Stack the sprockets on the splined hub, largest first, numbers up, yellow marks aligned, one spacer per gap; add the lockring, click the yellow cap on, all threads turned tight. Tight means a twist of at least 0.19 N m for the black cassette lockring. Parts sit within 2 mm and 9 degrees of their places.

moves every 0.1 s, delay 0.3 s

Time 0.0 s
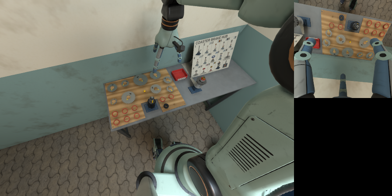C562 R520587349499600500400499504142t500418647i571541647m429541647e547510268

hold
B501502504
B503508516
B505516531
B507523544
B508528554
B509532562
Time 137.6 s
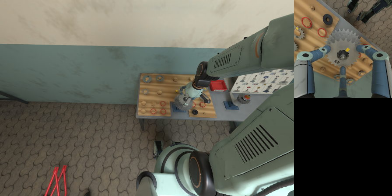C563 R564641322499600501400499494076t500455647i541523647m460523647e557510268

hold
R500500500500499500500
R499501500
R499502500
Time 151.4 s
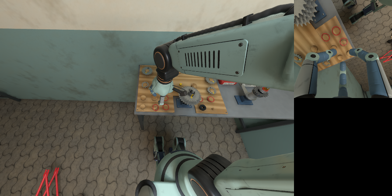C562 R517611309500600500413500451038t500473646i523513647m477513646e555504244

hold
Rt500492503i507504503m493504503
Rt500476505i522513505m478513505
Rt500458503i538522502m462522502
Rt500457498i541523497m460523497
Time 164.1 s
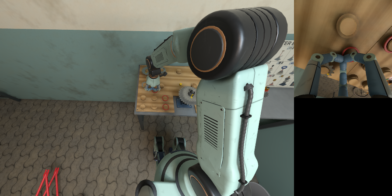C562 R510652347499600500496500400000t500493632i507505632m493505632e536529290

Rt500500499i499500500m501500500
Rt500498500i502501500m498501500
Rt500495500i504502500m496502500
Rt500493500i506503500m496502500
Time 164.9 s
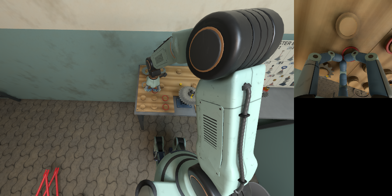C562 R510654347499600500496500400009t500488632i511507632m489507632e536529290

R500493500
R504487497t500491500i508504500m492504500
R512481492
R514480491t500489500i509505500m490505500
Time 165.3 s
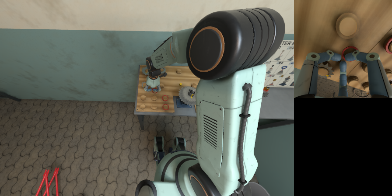C562 R510653346499600500496500400012t500486632i512507632m488507632e536529290

R508484495t500490500i509505500m490505500
R502490499i507504500m493504500
hold
hold
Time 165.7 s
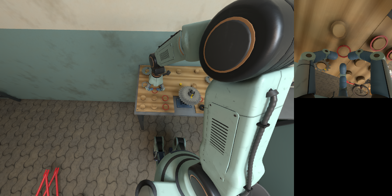C562 R514645344499600501496500400031t500476632i520511632m480511632e539524285

hold
R499496500
R499490500
R500483500
R500478500
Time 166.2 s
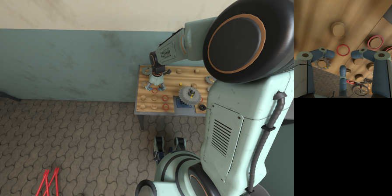C562 R514644344499600500496500400044t500470632i526515632m474515632e540523284

R500469501
R500461500
R500457500
R500458500500501499500
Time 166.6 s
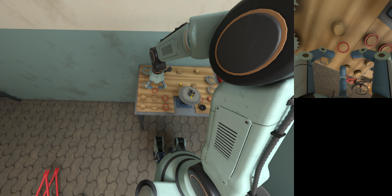C562 R514637344499600500496500400044t500470632i526515632m474515632e541520280

R500466500
R500474500
R500482500
R500488500
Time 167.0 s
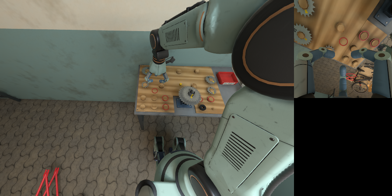C562 R514619344499600501496501400044t500470632i526515632m474515632e544515273

R500494500
hold
hold
hold
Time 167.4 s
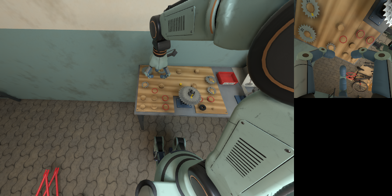C562 R514610344500600500496500400044t500470632i526515632m474515632e545513269

Rt500494506i505503506m494503506
Rt500479514i519511514m481511514
Rt500464515i531518515m469518515
Rt500456508i535521509m465521509
Rm475515502
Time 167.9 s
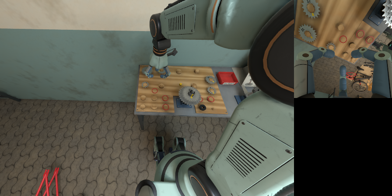C562 R514610344500600500496500400050t500467636i528516635m472516635e545513269

Rt500482498i517510498m483510498
hold
hold
hold
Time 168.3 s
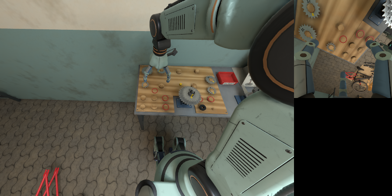C562 R514610344500600500496500400136t500422648i564538648m436537648e545513269

Rt500510500i492495500m508495500
Rt500513500i490494500m511494500
Rt500512500i490494500m510494500
Rt500508500i491495500m509495500
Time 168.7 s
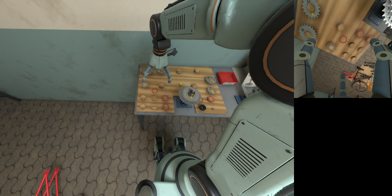C562 R514610344500600500496500400142t500418647i570541647m430541647e545513269

Rt500506500i490494500m510494500
Rt500505500i490494500m510494500
Rt500505500i490494500m510494500
Rt500506500i490494500m510494500
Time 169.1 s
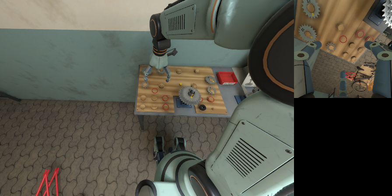C562 R514610344500600500496500400117t500433647i558533647m443533647e545513269

Rt500507500i490494500m510494500
Rt500508500i490494500m510494500
Rt500509500i490494500m510494500
Rt500509500i490494500m510494500
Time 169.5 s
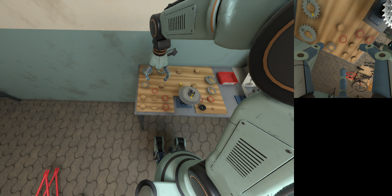C562 R514610344500600500496500400094t500440647i546526647m455526647e545513269

Rt500509500i489494500m511494500
Rt500511500i489494500m511494500
Rt500512500i494496500m505497500
Rt500512500i495497500m505497500
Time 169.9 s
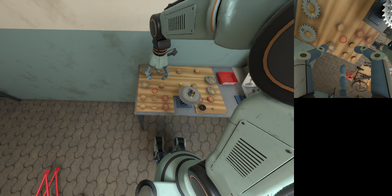C562 R514610344500600500496500400070t500450647i534520647m466519647e545513269

Rt500513500i496498500m503498500
Rt500502499i496498499m504497499
Rt500505498i491495497m509495497
Rt500502499i499499499m501499499
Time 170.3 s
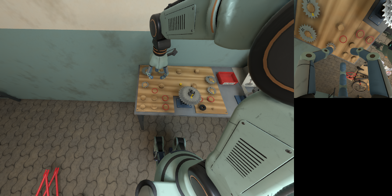C562 R514610344500600500496500400048t500464647i526515647m474515647e545513269

Rt500507499i496498499m504498499
Rt500507499i496498499m504498499
Rt500505499
Rt500500501i504502501m496502501
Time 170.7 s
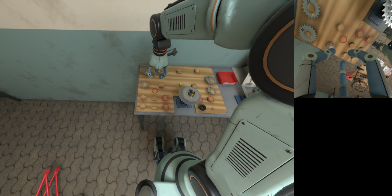C562 R514610344500600500496500400035t500470646i520512645m480511645e545513269

hold
hold
Ri503502501m497502501
hold
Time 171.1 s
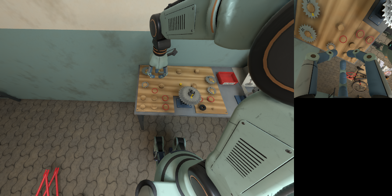C562 R514610344500600500496500400030t500474646i519511645m481511645e545513269

hold
R501504500
R501509500
R501517501
R500524500
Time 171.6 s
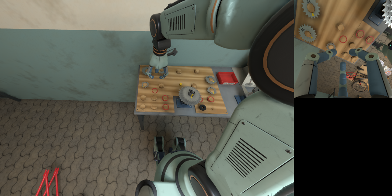C562 R514610344500600500496500400038t500473646i523513646m477513646e545513269

R500535500500501500500
R500543500500503501500
R500547500500503501500
R500545500500503500500
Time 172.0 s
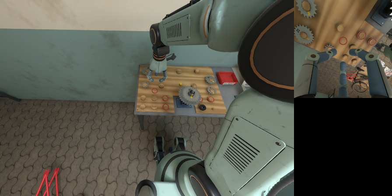C562 R514618344500600500495500400038t500473646i523513646m477513646e544515272

R500537500
R500527499
R500517499
R500511500
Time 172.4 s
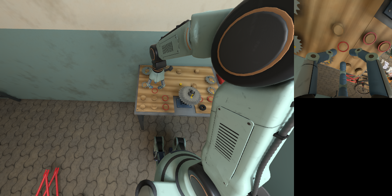C562 R514638344500600499491499400038t500473646i523514646m477513646e541520280

hold
hold
hold
hold
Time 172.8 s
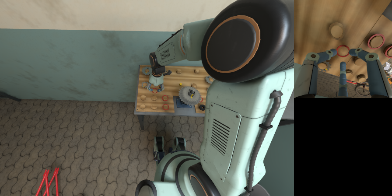C562 R514645344499600500491500400038t500473646i523514646m477513646e540523284

R500504500
R500507500
R500508500
R500508500
R500506500
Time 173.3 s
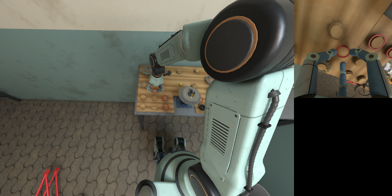C562 R514646344499600500491500400038t500473646i523514646m477513646e540524285

R500504500
hold
R500501499
hold
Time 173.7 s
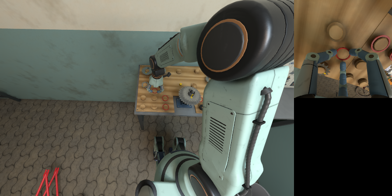C562 R514649344499600500491500400038t500473646i523514646m477513646e539525286

R500500500
hold
R500501500
hold
R500502500
hold
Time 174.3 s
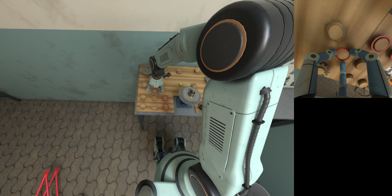C562 R514649344499600500491500400038t500473646i523514646m477513646e539525287

R500500500
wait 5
Rt500502500i499499500m502499500
Rt500509500i493496500m507496500
R500500500500501501500t500503499i496497499m504497499
Rt500505498i493496497m507496497
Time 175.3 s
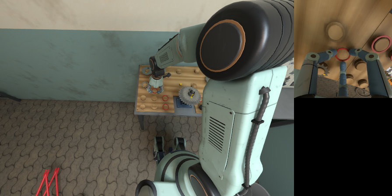C562 R514650344499600500491500400038t500473646i523514646m477513646e539526287

R500501501500500500500t500505498i492495497m508496497
hold
R500501500
hold
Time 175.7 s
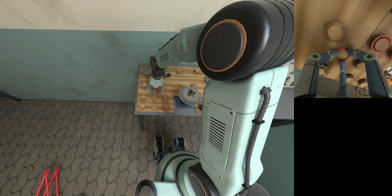C562 R514650344499600500490500400028t500478646i519511646m481511646e539525287

Re499498503
Re498496505
R500502500e497494507
Re497494508
Re497493509
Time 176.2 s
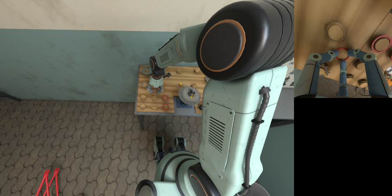C562 R514650344499600500490500400027t500478646i519511646m482511646e539526287

Re496492510
Re496491511
Re496491512
Re496491513
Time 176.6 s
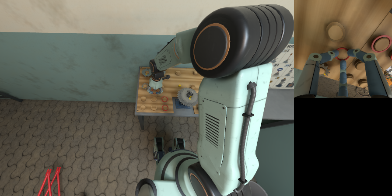C562 R514656345499600500490500400027t500478646i519511646m482511646e538529291

Re496491513
Re496491513
Re496492512
Re496493511
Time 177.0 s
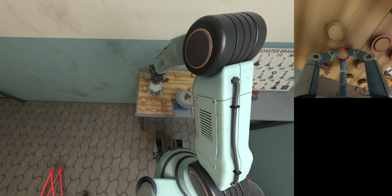C562 R514665345499600500490500400027t500478646i519511646m482511646e536533296

R500501500e496494510
Re497495508
Re498496506
R500500500
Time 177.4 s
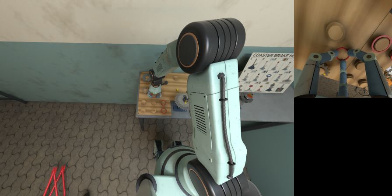C562 R514673345499600500490500400027t500479646i519511646m482511646e534538302

hold
hold
R500498500
R500494500
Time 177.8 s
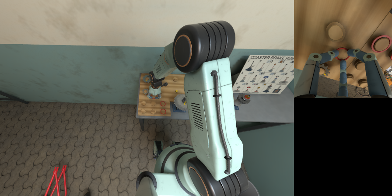C562 R514677346499600500490500400027t500479646i519511646m482512646e533540304

R500486500
R501478500500501500500
R502471500500507500500
R504466498500514500500
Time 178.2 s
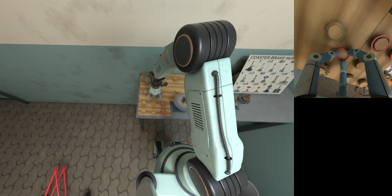C562 R514676345499600500490500400027t500478646i519511646m482511646e533539303

R506464497500518500500
R508466496499519500500
R512468495499519500500
R515469493499519500500
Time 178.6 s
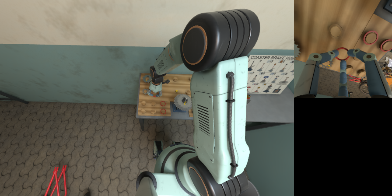C562 R515664345499600500480500402027t500479646i519511646m482511646e536531297

R518472491500519500500
R520473490500519500500
R523477488499519500500
R526480487499519500500
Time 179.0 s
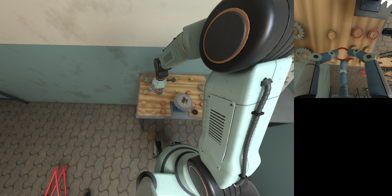C562 R520650343499600500453499412027t500479646i519511646m482511646e541522288

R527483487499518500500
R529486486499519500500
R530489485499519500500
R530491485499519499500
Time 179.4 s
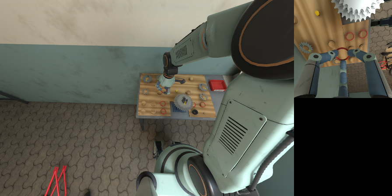C562 R530640338498600500430499429027t500479646i519511646m482511646e547515278

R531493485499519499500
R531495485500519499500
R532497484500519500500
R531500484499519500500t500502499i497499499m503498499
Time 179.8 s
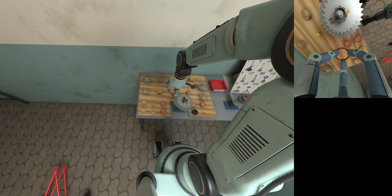C562 R543635332498600500413498452027t500479646i519511646m482511646e552511270

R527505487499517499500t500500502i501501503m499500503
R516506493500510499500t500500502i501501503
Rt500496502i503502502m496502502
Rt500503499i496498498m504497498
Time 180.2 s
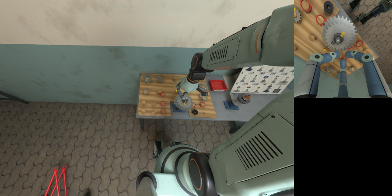C562 R557633325498600500402498478014t500483644i513507644m488508644e555508264

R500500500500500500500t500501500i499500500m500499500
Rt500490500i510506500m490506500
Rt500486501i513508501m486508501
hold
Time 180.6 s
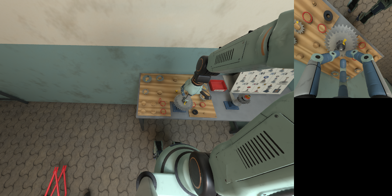C562 R561635323498600500401498487018t500482646i514508646m486508646e556508264

Rt500495500
hold
Ri501500500
hold
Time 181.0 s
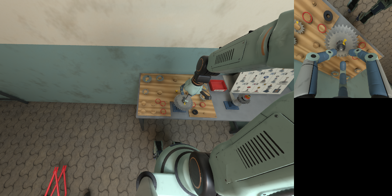C562 R561635323498600500401498488039t500472647i523514646m477513646e556508264

hold
R495499502
R488498504
R481498507t500504499i496497499m504497499
R474500510500499500500t500502500i498499500m502499500
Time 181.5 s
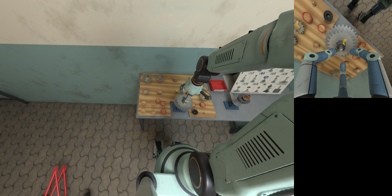C562 R561635323498600500401498488043t500471646i525515646m474515646e556508264

R462504514500497500500t500503499i496498499m504498499
R453508517500496500500t500499500i501501500m499501500
R451516518500496500500t500503499i496498499m504498499
R455525516500495501500t500498501i501501501m499501501
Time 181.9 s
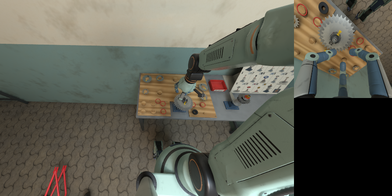C562 R551635327499600500401499486038t500473646i523513646m476513646e555509265

R462536514500495501500t500502500i497498499m503498499
R470544512501495500500t500499501i502501501m499501501
R479549508501495500500
R487551505501495501500
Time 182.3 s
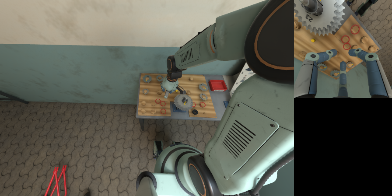C562 R531643334499600499402499479036t500473646i522513646m478513646e548514276

R494544502
R498532501
R500521500500499500500
R501514500
